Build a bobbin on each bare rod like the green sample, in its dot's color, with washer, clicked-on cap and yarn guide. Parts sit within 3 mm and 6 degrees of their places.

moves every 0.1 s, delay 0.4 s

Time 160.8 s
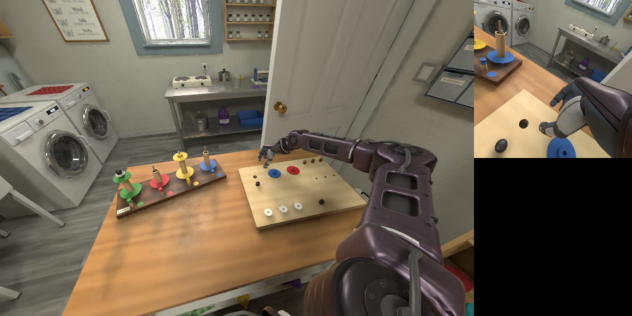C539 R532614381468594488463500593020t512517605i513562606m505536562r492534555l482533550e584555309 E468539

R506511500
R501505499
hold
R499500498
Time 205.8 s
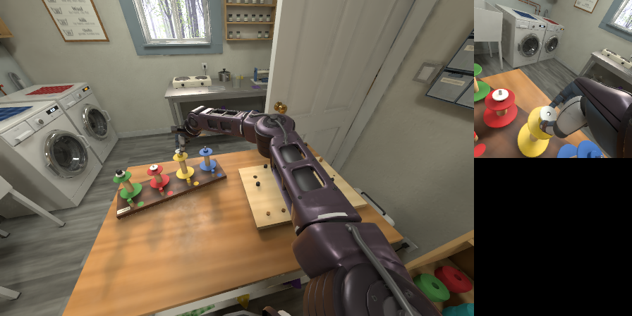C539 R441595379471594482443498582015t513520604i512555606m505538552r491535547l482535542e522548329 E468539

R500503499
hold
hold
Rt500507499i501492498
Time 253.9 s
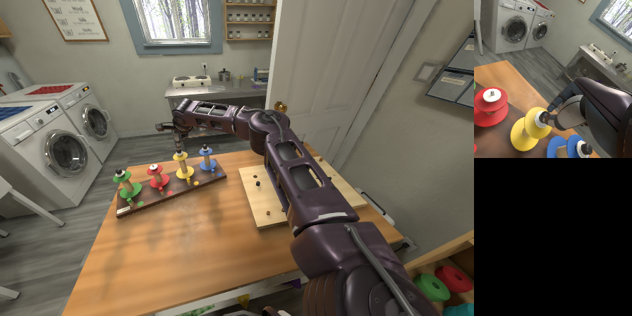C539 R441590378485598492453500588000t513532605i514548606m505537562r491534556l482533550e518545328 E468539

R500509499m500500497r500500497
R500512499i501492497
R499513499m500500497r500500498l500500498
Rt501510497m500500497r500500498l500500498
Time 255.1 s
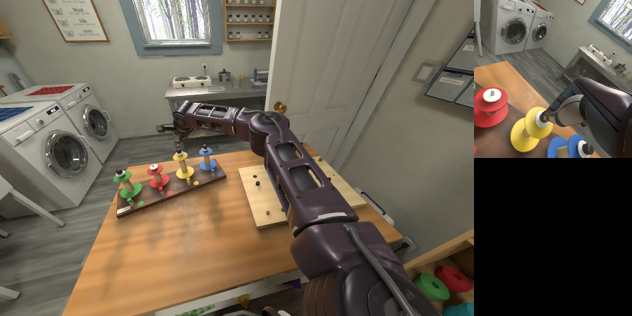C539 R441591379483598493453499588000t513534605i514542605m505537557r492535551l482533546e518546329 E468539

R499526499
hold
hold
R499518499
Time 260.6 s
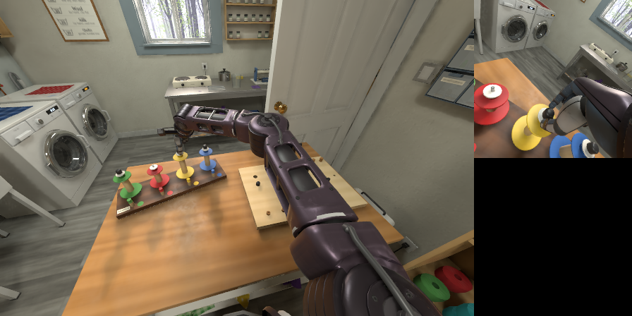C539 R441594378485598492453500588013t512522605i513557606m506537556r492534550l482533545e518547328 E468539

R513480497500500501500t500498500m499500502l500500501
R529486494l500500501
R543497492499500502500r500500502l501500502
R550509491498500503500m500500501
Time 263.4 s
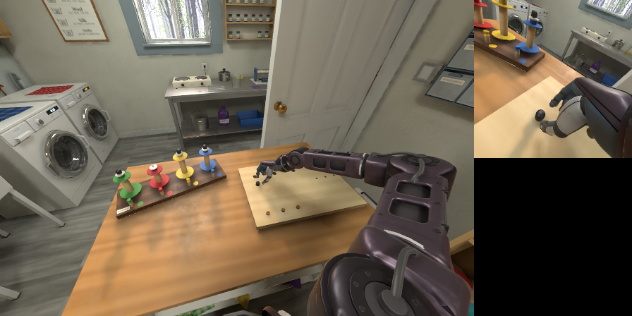C539 R526622365469594484453499588016t512519604i513560606m505536562r492534556l483533550e590557303 E468539

R498507498t500504500i500493499
Ri500494500
Rt500499500i500499500
Rt500504499i501496499m500500499r500500499l500500499
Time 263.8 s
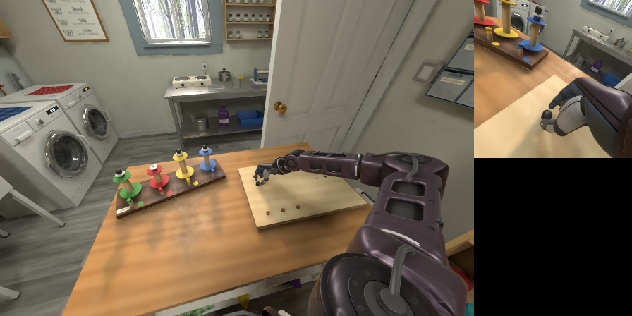C539 R523626363470594484453501588009t513524604i513554606m505536562r492534556l483533550e589558304 E468539

Rt500507498i501494498m500500497r500500497l500500498
R499501500i501495498
Rt501509498i501493498m500500497l500500498
R499501499m500500497r500500498l500500498
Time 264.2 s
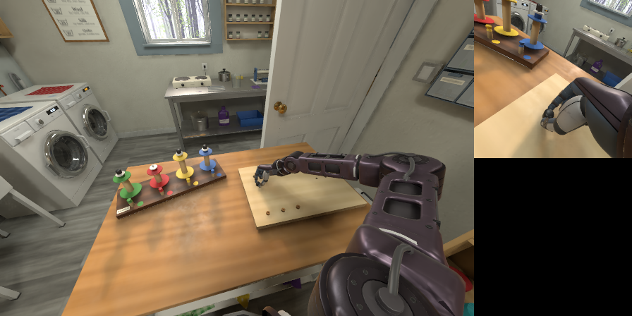C539 R523627363470594484453500588008t513524605i513552606m505536562r492534556l483533550e588558305 E468539

Rr500500498
Rt500507498m500500497r499500498l500500498
hold
Rm500500497r500500498l500501498
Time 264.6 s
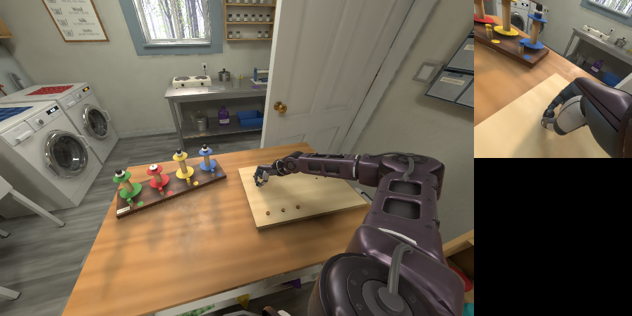C539 R523627363470594484453500588006t513525604i513552605m505537559r492534553l482533547e588558305 E468539

hold
R496496499
R490489500m500501499r500501499l500501499
R478483500
R465479500
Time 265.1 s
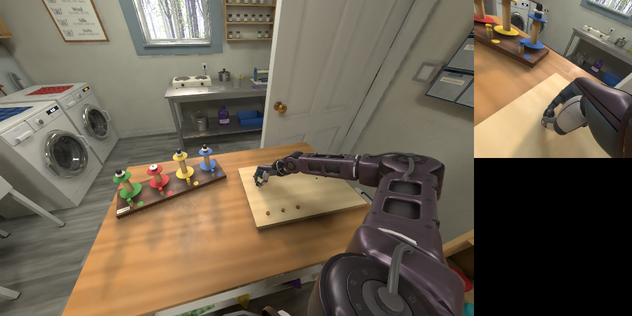C539 R523627363470594484453501588006t513526604i513552605m505537555r492534550l482534545e588558305 E468539

R455478500e482495519
R448478500e476493522
R447480500
R447481500
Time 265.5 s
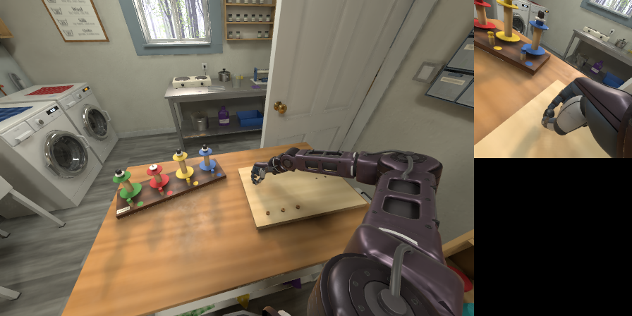C539 R516622363470594484453501588007t513526604i513552605m505538554r492535549l482535544e586558307 E468539

R447481500
R446480500
R447480500
R447480500e460491517
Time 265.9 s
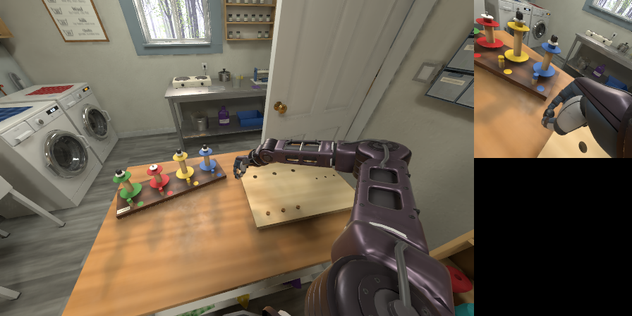C539 R498614364470594484453501588007t513526604i513552605m505538554r492535549l482535544e578556314 E468539

R448480500e457490516
R448481500e456489513
R448481500
R447480500
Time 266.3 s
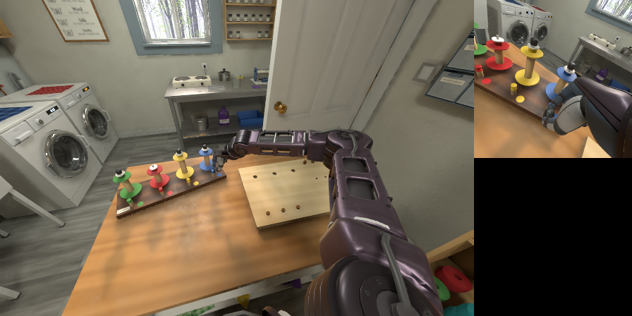C539 R474606364470594483453501588007t513526604i513552605m505538554r492535549l482535544e559553325 E468539

R447480500
R447480499
R447482499
R446483500
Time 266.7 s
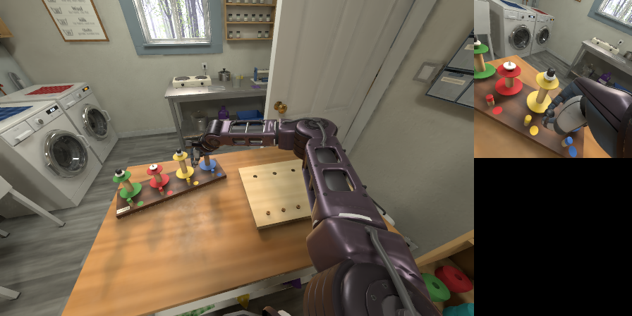C539 R453598365470594483453501588007t513526604i513552605m505538554r492535549l482535544e541549329 E468539

R448492500e447498490
R453504499t502506499r500501499
R466515499
R482521500
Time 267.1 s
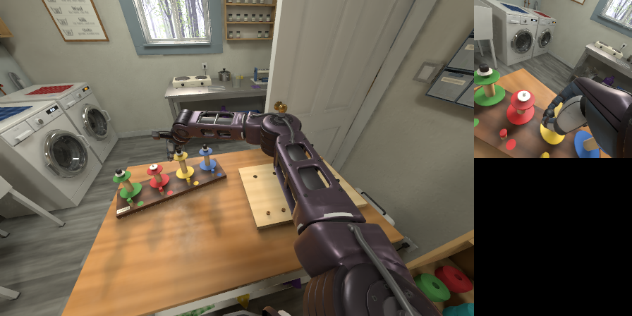C539 R431591365470594483453501588007t513526604i513552605m505538554r492535549l482535544e519547329 E468539

R494518500
R499512500
R500505499
hold
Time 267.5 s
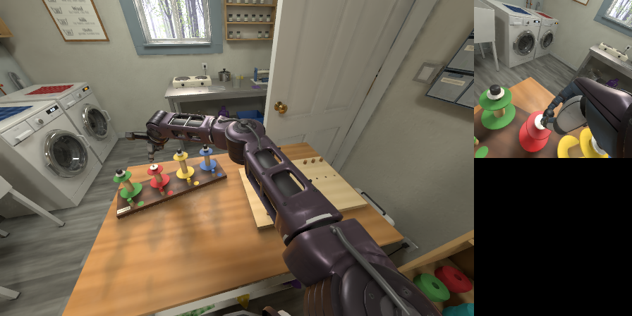C539 R418595365470594483453501588007t514525604i513551605m505538554r492536548l482535544e504550325 E468539

hold
Rt500507498
hold
hold
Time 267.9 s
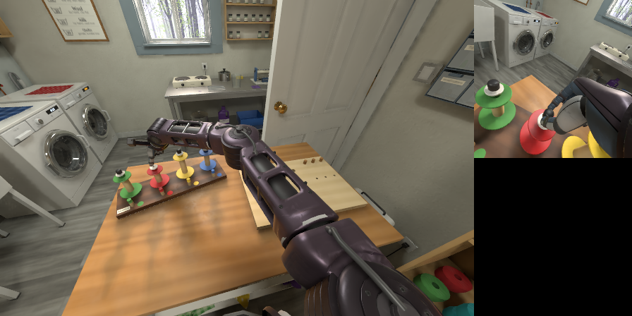C539 R417599366470594484453500588007t514525605i513551605m505538554r492536548l482535544e503552325 E468539

R500501499
R501502499
R501503499
R500503499501500500500
R499504498
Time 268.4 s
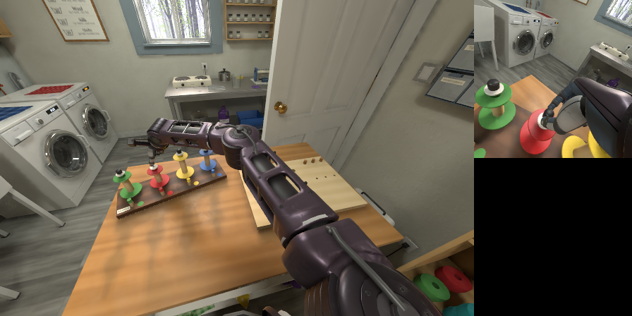C539 R417599366470594484453500588007t514525604i513551605m505538554r492536548l482535544e503553325 E468539

R499504498
hold
hold
hold
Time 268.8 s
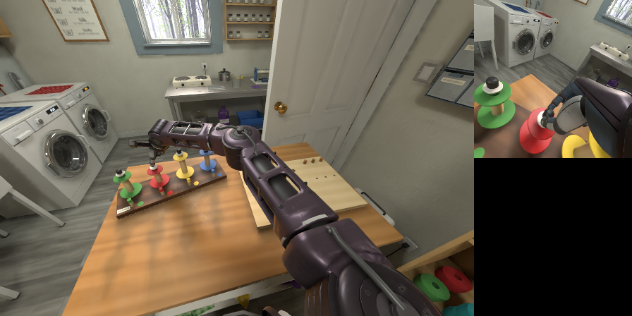C539 R417600366470594484453500588007t514525604i513551605m505538554r492536548l482535544e504553325 E468539

Rt500504499i500496499
Rt501500500i500499500
Rt500498500i500502500
Rt500496500i500504500
hold
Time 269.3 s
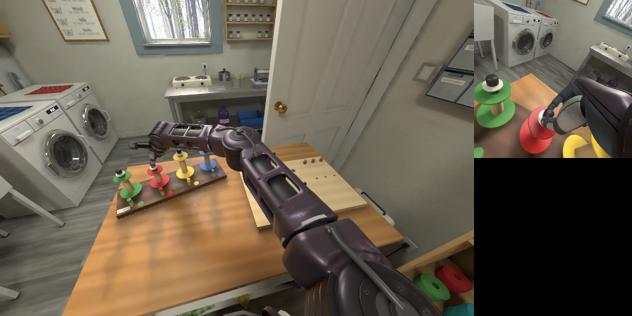C539 R417601366470594484453500588007t514525604i513551605m505538554r492536548l482535544e503554325 E468539

Rt500499500i500503500m500500501r500500501l500500501
Rm500501503l500500502
Rt499501500m500499506r500497503l500499503
R500497499t499500500m500500504r500498504l500500503
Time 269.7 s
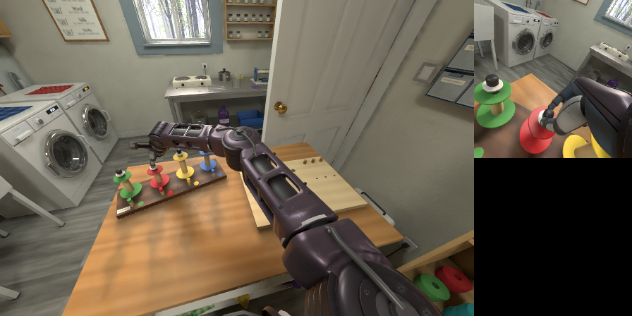C539 R417601366470594484453500588011t514522604i513554606m505538554r492536548l482535544e504554325 E468539

R500494498i499501500m500500503r500499503l501499504
R500491498m500500502r500500502l501499503
R500491498m500500502r500500502
R500493499
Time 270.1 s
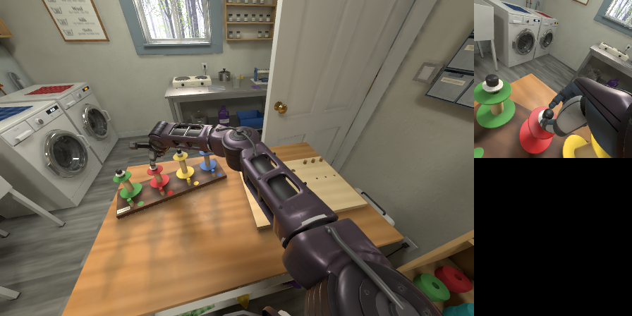C539 R417601366470594484453500588013t513522604i513557606m505537558r492534550l482534546e504554325 E468539

R500496499m500500502r500500502l500500501
hold
hold
Rt500505500i501494500
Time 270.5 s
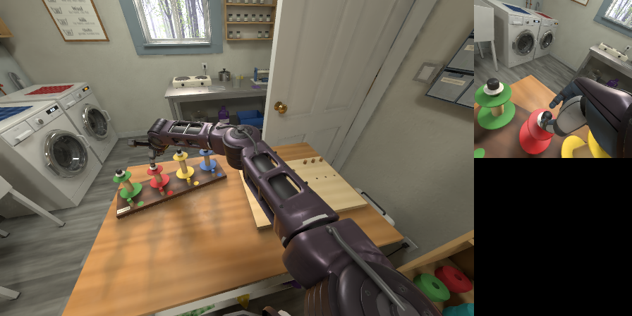C539 R417598366470594484453500588013t513522604i512558606m505537560r492534553l482533549e504552325 E468539

hold
Ri501493500
Rt500504500i500494500
Rt499504500i500494500
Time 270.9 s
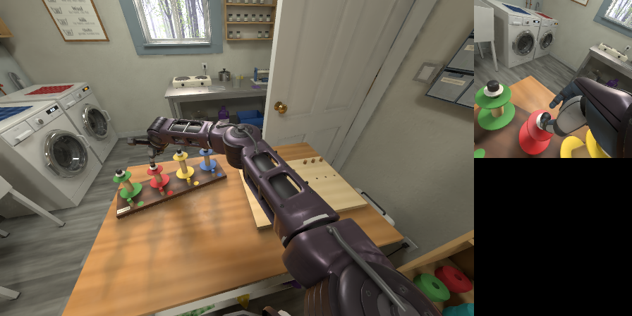C539 R417598366470594484453500588012t513522604i513557606m505537562r492534555l482533550e504552325 E468539

Rt500504500i501494500
Rt500504500i501493499
Rt500505500
R500501498t500505500
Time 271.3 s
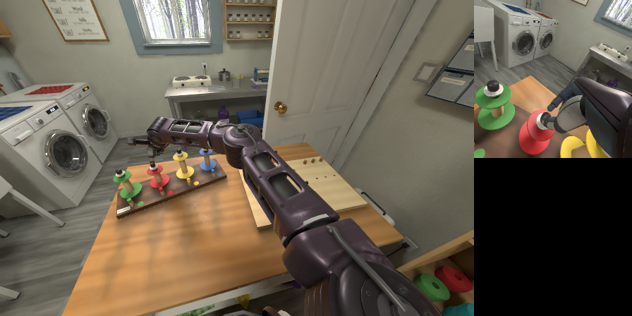C539 R417598366470594484453500588002t513528605i513549606m505537562r492534555l482533550e504552325 E468539

R500504498t500505500
R500508499t500503499i500497499
R500510499t501508497i502491497m500500499r500500499l500500499
R499514498t501513495i502487495m500500497r500500497l500500498
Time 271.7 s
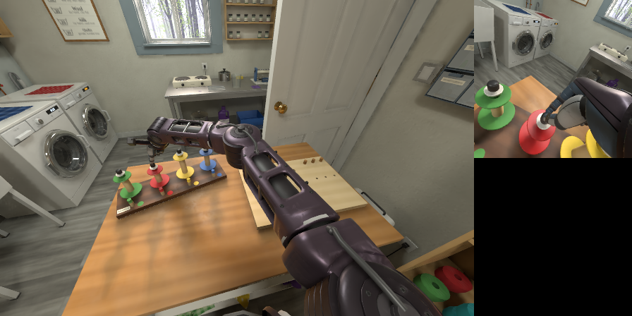C539 R417598366470594484453500588000t513532605i514543605m505537562r492534555l482533550e504552325 E468539

R499517498t500508497i501491497
R499520498t500508497m500500497l501500498
R499524499m500500497r500501498l500500498
R499525499
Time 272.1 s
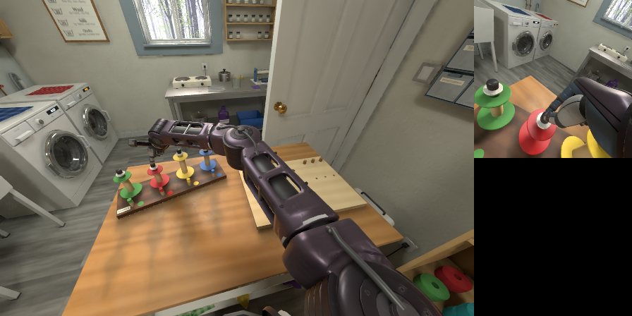C539 R417599366469594485453499588000t513534605i515543605m505537561r492534554l482533549e503553325 E468539

hold
R499525499
hold
hold
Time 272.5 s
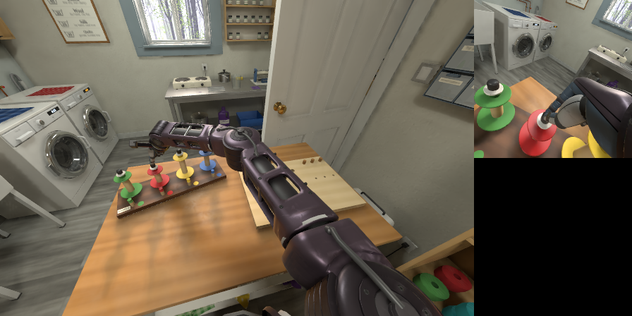C539 R416599367467593486453497588000t512533605i514542605m505537558r492534551l482533547e503554326 E468539

R499518499e499502499
R499511499
R499504499
R500498498l500501499
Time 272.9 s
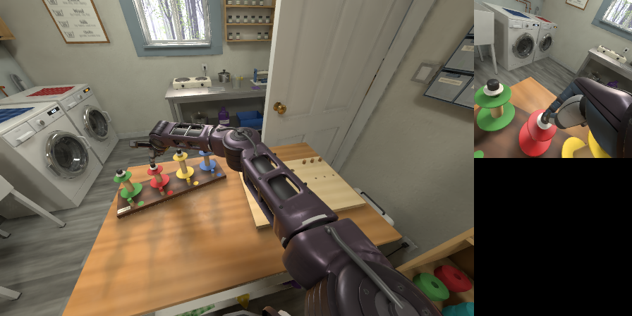C539 R416599367467593486453497588000t512533605i514542605m505537557r492535551l482533547e503554326 E468539

R500497498t501504498i501498499m500500501r499500501l501500500
Rt500495500i499509501m500499504r500499502l500500501
Rt500489500i498516501m500500505r500499504l501499503
Rt500489500r500499504
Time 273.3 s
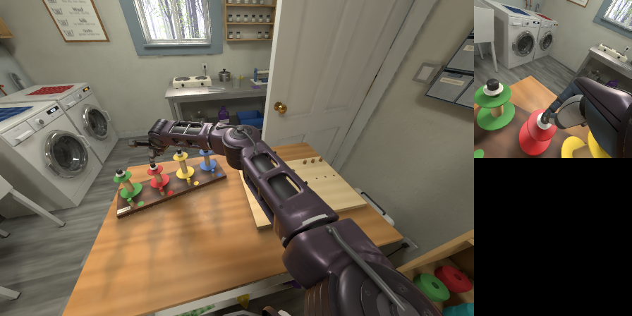C539 R417599366470594485453499588000t512533605i514541605m505537557r492535551l482533546e504552325 E468539

Rt500492500i499512499m500500502r500500502
Rm500500501r500500501l500500501
Rl500500501
Ri500501500
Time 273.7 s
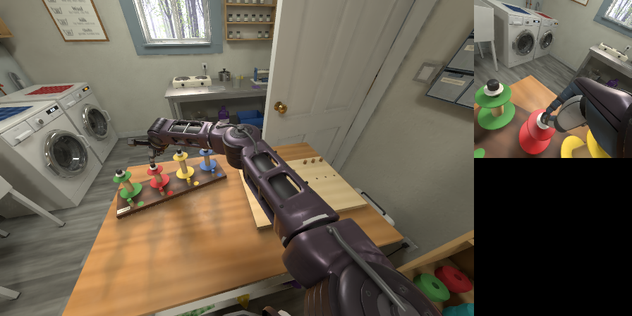C539 R417598366470594484453500588008t512525605i513552606m505537561r492533554l482533549e504552325 E468539

hold
hold
R500504499
R500508499
R499510498
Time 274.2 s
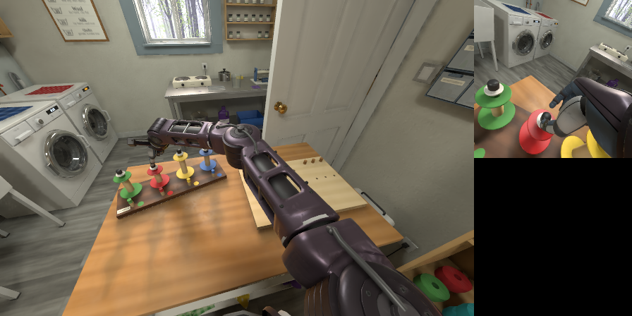C539 R417598366470594484453500588014t512521604i513558605m505537562r492533555l482533550e504552325 E468539

R499508498
hold
hold
R500500499
Rt500505500i500495500
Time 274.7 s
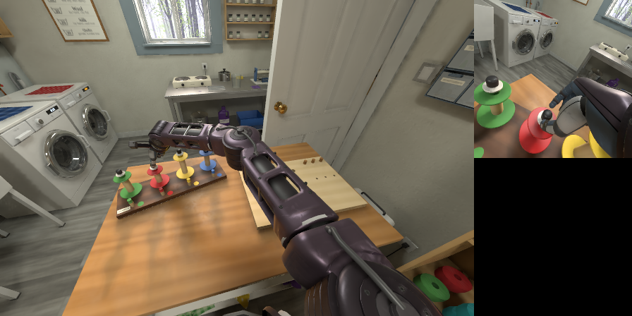C539 R417601366470594484453500588014t512521604i513558605m505537562r492533555l482533550e504554325 E468539

hold
Rt500505500i500495500
Rt500505500i500494500
Rt500499500i500494500
Rt500502499i500497499
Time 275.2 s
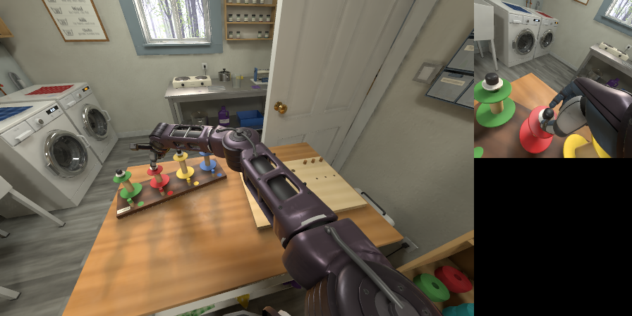C539 R417602366470594484453500588013t512521604i513557605m505537562r492533555l482533550e504554325 E468539

Rt501507498i501493497m500500499r500500499l500500499
Rt501514496i502489496m500500497r500500498l500500498
R500498498t501515495i502488495r500500497
R500496498i502487496m500500497l501500498
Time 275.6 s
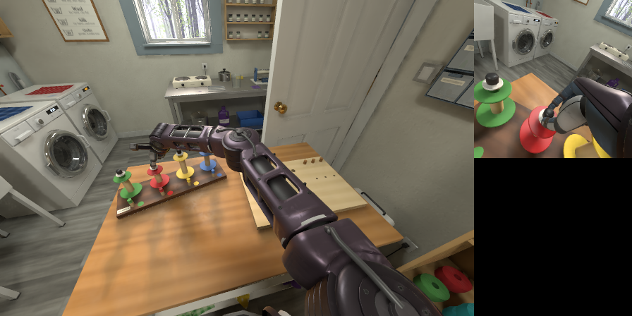C539 R417602366470594484453500588008t512524605i513552606m505537562r492533555l482533550e504554325 E468539

R500495499t502513496m500500497r500500498l501501498
Rr500500498
Ri502487495m500500497r500500498l500500498
hold
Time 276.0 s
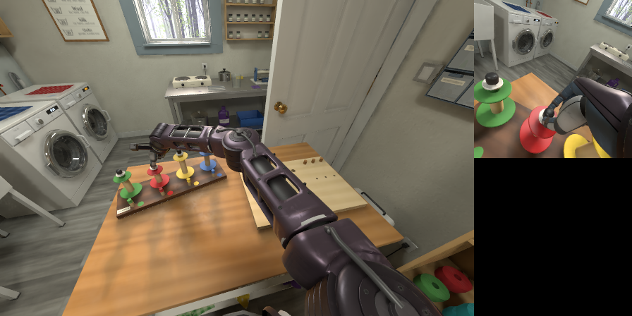C539 R417602365470594484453500588005t512527604i513551605m505537560r492533553l482533548e504554325 E468539

Rt502514496m500500498r500500498l500500498
R500499498m500500498r500500498
hold
Rm500500498r500501498l500501499
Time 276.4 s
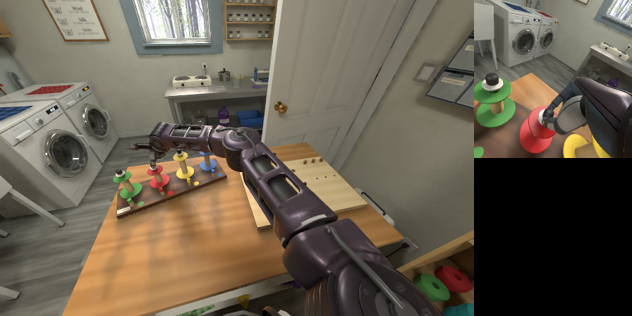C539 R417602366470594484453500588006t512526604i513551605m506537556r492533550l482533545e504554324 E468539

hold
Rt502512496i502489496
Rt501505499i501495499r500500501
Rt500499500i500501500m500500501r500499501l500499501
Rt500497500i500503500
Rt500496500i500504500
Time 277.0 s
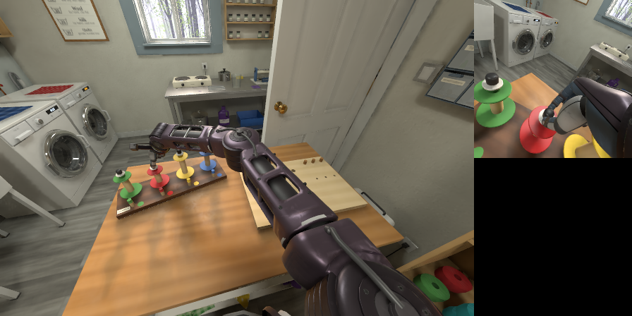C539 R417602365470594484453500588006t512526604i513551605m506537553r492534548l482534544e504554324 E468539

hold
Rm500500501r500500501
Rt501500500m500499504r500500503l500500503
R500499499t501498500i500503500m500499506
R500491498t501497500i500504500r499501504l501499503
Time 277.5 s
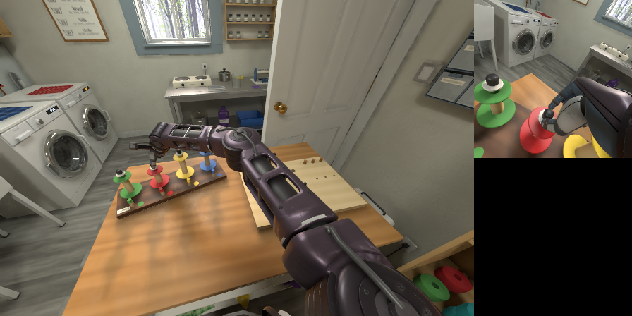C539 R417602366470594484453500588012t512522605i513556606m506537554r492533549l482533544e504554325 E468539

R501480497t500498500i499503500m500500504r499501503l501499502
R509472489t500487500i500513500r500501503l500500501
R520469479t500481500i500519500m500500502r500500502l500500501
R530471471l500500501
R535474465e545477507
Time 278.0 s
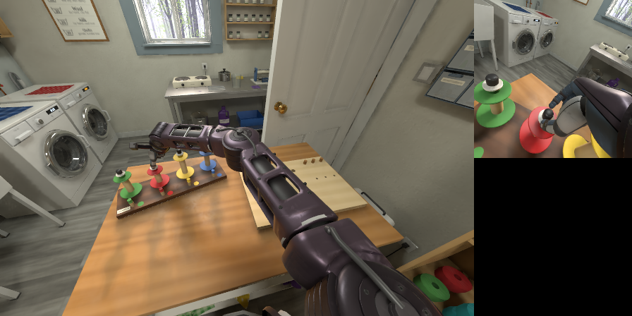C539 R417601366470594484453500588014t513520605i513558606m506536559r492533552l482533547e504554325 E468539

R536476463l500500501e543479504
R535478464e541481501
R529481470e532488500
R521487478e522492499
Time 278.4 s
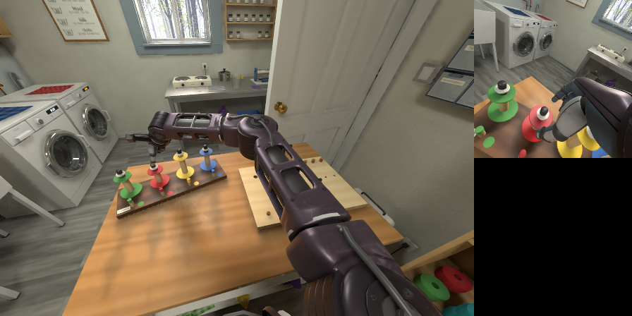C539 R426588357469594485454499589041t513503605i513577606m506536562r492534555l482532549e519544328 E468539

R511493487
R504497494
hold
hold
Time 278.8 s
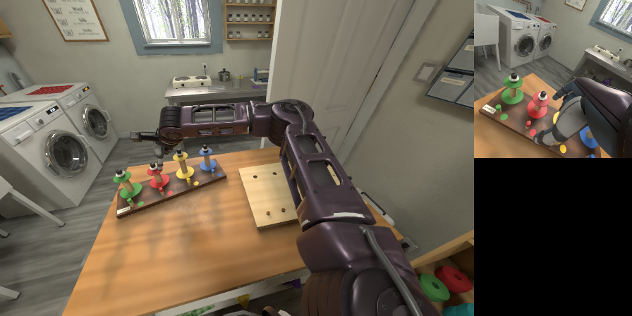C539 R437581346469594485454499589044t513500604i513578606m506536562r492534555l482532550e530539329 E468539

hold
hold
hold
hold
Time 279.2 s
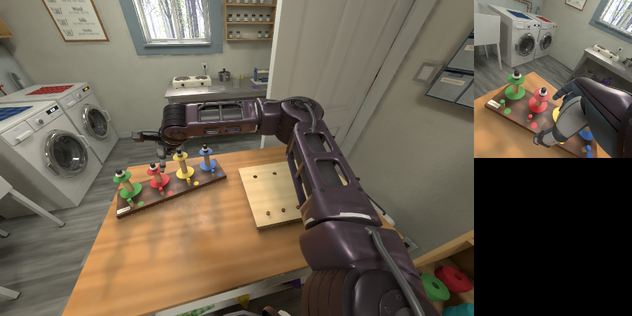C539 R440579343470594484453500588044t513500604i513578606m506536562r492534555l482532550e533538328 E468539

hold
hold
hold
hold
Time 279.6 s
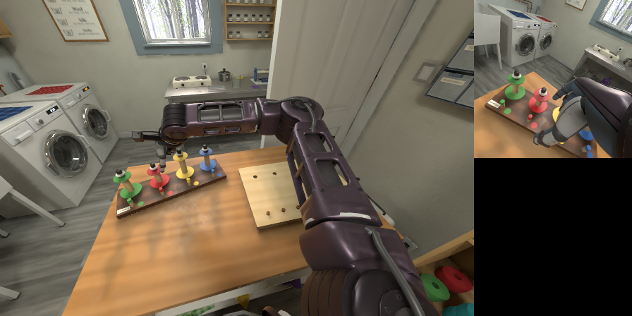C539 R440579343470594484453500588044t513500604i513578606m506536562r492534555l482532550e533538328 E468539

hold
hold
hold
hold
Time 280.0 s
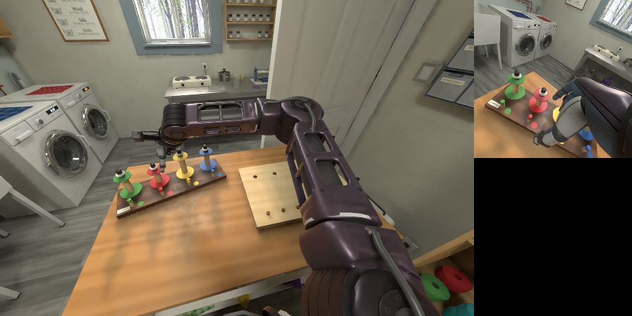C539 R440579343470594484453500588044t513500604i513578606m506536562r492534555l482532550e533538328 E468539

done
